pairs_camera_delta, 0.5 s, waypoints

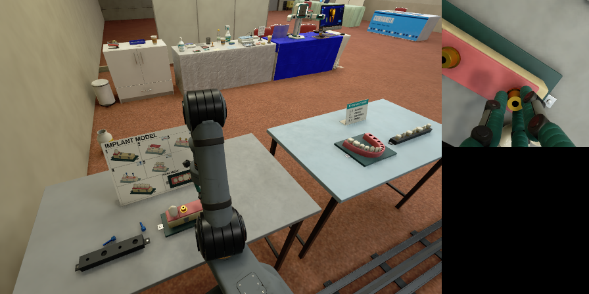R -64 221 867, 0 78 63, -14 -62 77, 20. Base. Camera 814, 0 -77 -64

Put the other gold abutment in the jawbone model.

position x=+0 y=+5 z=+4 rotation rx=+0.1 ry=-1.8 rz=-1.5 grip=-11 | base forward=+0 left=+0 turn_left=+0.0
